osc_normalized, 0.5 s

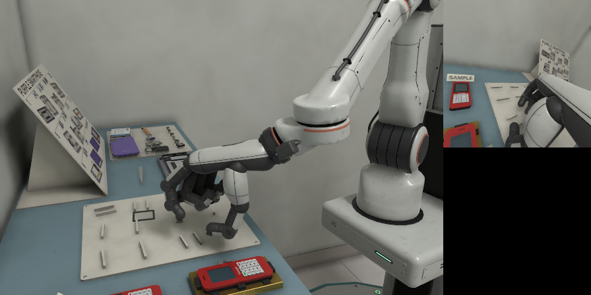R 612 36 36, 36 -3 -93, 59 -77 25, 25, tips 23 34 155, 23 100 157, 9 62 106, -14 57 94, -31 56 85. Base. Camera 829 577 394, -43 -84 -34, -89 46 -1

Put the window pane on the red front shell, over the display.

[0.037, -0.221, -0.005, 0.081, -0.057, 0.215, 0.63, 0.000, 0.000, 0.000, 0.000, 0.000, 0.000, 0.000, 0.000, 0.000, 0.000, 0.000, 0.000, 0.000, 0.000, 0.000, 0.000, 0.000, 0.000]
